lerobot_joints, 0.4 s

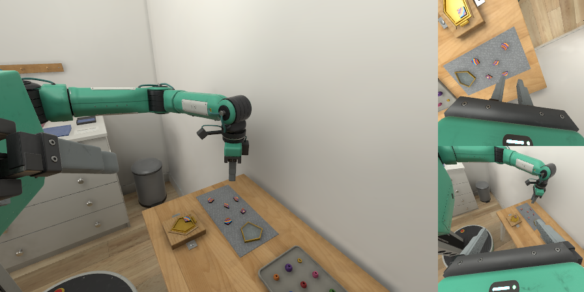R joints 35 62 14 138 -61 86 -21, 361 -249 336, 29 76 -58, 95 -15 27, 110. L joints 84 19 -81 81 -97 96 -138, 654 51 92, 0 0 -100, 33 95 0, 27. Torso joints 544. Camera 484 -444 453, 22 87 -45, 97 -25 0
{"right_j1.pos": 34.9, "right_j2.pos": 62.3, "right_j3.pos": 14.3, "right_j4.pos": 137.7, "right_j5.pos": -60.6, "right_j6.pos": 86.2, "right_j7.pos": -21.5, "right_grip.pos": 100, "left_j1.pos": 84.2, "left_j2.pos": 19.4, "left_j3.pos": -81.2, "left_j4.pos": 80.8, "left_j5.pos": -96.7, "left_j6.pos": 95.5, "left_j7.pos": -138.4, "left_grip.pos": 24, "t1.pos": 543.6}

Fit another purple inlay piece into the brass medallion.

{"right_j1.pos": 34.9, "right_j2.pos": 62.3, "right_j3.pos": 14.3, "right_j4.pos": 137.7, "right_j5.pos": -60.6, "right_j6.pos": 86.2, "right_j7.pos": -21.5, "right_grip.pos": 100, "left_j1.pos": 82.7, "left_j2.pos": 17.5, "left_j3.pos": -82.5, "left_j4.pos": 78.3, "left_j5.pos": -98.1, "left_j6.pos": 93.4, "left_j7.pos": -143.0, "left_grip.pos": 24, "t1.pos": 543.6}
